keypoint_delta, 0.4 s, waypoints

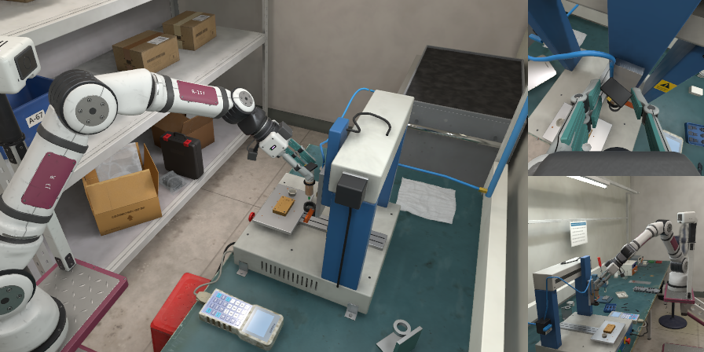R 108 640 861, 71 70 -6, -4 -4 -100, 43. Camera 1753, 0 61 79, 100 0 0

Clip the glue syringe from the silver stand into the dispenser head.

R504522498500501491501501510
